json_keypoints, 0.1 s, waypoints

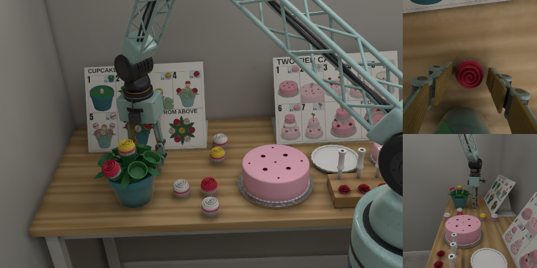R 661 -528 46, 0 0 -100, -97 26 0, 66. Base. Camera 404 745 930, 5 -85 -53, -100 -2 -7
{"arm": {"points": [661.3, -528.2, 165.6, 702.5, -539.4, 45.6, 619.8, -517.1, 45.6]}, "base": [0.0, 0.0, 0.000]}

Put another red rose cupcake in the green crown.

{"arm": {"points": [661.7, -528.0, 166.1, 692.1, -536.6, 46.0, 630.6, -520.2, 46.1]}, "base": [0.3, -0.1, 0.000]}
